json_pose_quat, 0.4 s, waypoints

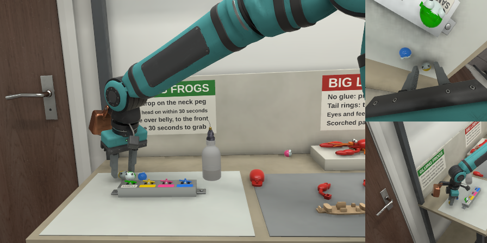R 647 411 826, 25 10 -96, -37 93 0, 39. Camera -199 451 1122, 95 -24 -20, -25 -97 -5
{"arm": {"position": [0.647, 0.411, 0.826], "rotation": [0.135, -0.186, 0.973, 0.024], "gripper": 0.039}}

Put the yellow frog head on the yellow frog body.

{"arm": {"position": [0.649, 0.411, 0.818], "rotation": [0.135, -0.189, 0.972, 0.025]}}
